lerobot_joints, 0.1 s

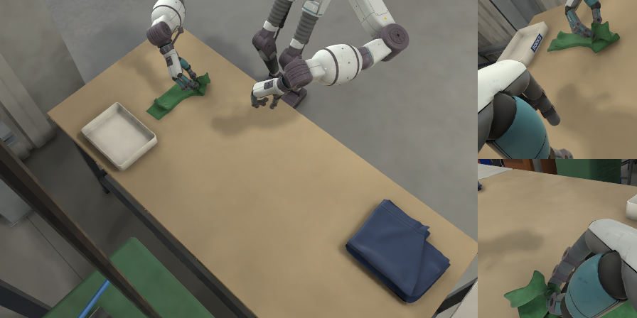R joints 64 22 -38 88 74 -65 12, 738 61 56, -37 53 -76, 82 57 0, 3, tips 22 48 152, 30 72 154, 6 72 153. L joints 57 66 -24 102 89 -70 -31, 680 416 155, 1 0 -100, -64 77 0, 23, tips 21 -28 153, 22 -87 155, 9 -54 93. Torso joints 452. Base. Camera 1520 1111 1677, -34 -35 -88, -68 73 -2
{"right_j1.pos": 64.1, "right_j2.pos": 22.0, "right_j3.pos": -38.4, "right_j4.pos": 87.8, "right_j5.pos": 73.9, "right_j6.pos": -65.2, "right_j7.pos": 11.8, "right_grip.pos": 3, "right_thumb_x.pos": 21.9, "right_thumb_y.pos": 48.1, "right_thumb_z.pos": 152.2, "right_index_x.pos": 29.6, "right_index_y.pos": 71.8, "right_index_z.pos": 154.3, "right_middle_x.pos": 5.6, "right_middle_y.pos": 71.6, "right_middle_z.pos": 153.4, "left_j1.pos": 57.1, "left_j2.pos": 65.9, "left_j3.pos": -24.3, "left_j4.pos": 101.8, "left_j5.pos": 89.3, "left_j6.pos": -70.0, "left_j7.pos": -30.8, "left_grip.pos": 19, "left_thumb_x.pos": 20.9, "left_thumb_y.pos": -27.8, "left_thumb_z.pos": 153.4, "left_index_x.pos": 22.1, "left_index_y.pos": -87.4, "left_index_z.pos": 155.3, "left_middle_x.pos": 8.8, "left_middle_y.pos": -54.2, "left_middle_z.pos": 93.3, "t1.pos": 452.3, "forward.pos": 0.0, "left.pos": 0.0, "turn_left.pos": 0.0}

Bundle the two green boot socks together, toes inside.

{"right_j1.pos": 63.4, "right_j2.pos": 21.8, "right_j3.pos": -37.4, "right_j4.pos": 86.4, "right_j5.pos": 76.2, "right_j6.pos": -64.8, "right_j7.pos": 9.9, "right_grip.pos": 0, "right_thumb_x.pos": 22.0, "right_thumb_y.pos": 54.0, "right_thumb_z.pos": 150.4, "right_index_x.pos": 29.1, "right_index_y.pos": 67.3, "right_index_z.pos": 153.2, "right_middle_x.pos": 5.7, "right_middle_y.pos": 70.7, "right_middle_z.pos": 153.0, "left_j1.pos": 57.1, "left_j2.pos": 65.9, "left_j3.pos": -24.3, "left_j4.pos": 101.8, "left_j5.pos": 89.3, "left_j6.pos": -70.0, "left_j7.pos": -30.8, "left_grip.pos": 19, "left_thumb_x.pos": 21.1, "left_thumb_y.pos": -28.3, "left_thumb_z.pos": 153.4, "left_index_x.pos": 21.7, "left_index_y.pos": -87.6, "left_index_z.pos": 155.2, "left_middle_x.pos": 8.8, "left_middle_y.pos": -54.2, "left_middle_z.pos": 93.4, "t1.pos": 452.3, "forward.pos": 0.0, "left.pos": 0.0, "turn_left.pos": 0.0}
